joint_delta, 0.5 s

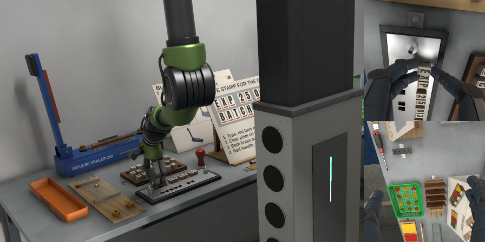R joints 42 64 22 -28 -115 -47, 528 -683 362, 0 0 -100, 100 0 0, 126, tips 0 -75 146, 12 74 147, -12 74 147. L joints -17 -16 86 -21 -33 -149, 384 150 32, 0 0 -100, 100 0 0, 14, tips 0 17 145, 12 -15 147, -12 -14 146. Torso joints 841. Base. Camera -760 778 605, 80 -53 -28, -57 -82 -9

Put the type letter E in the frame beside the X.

L500502493497504503486t500496499i500504499m500500501 B500500500
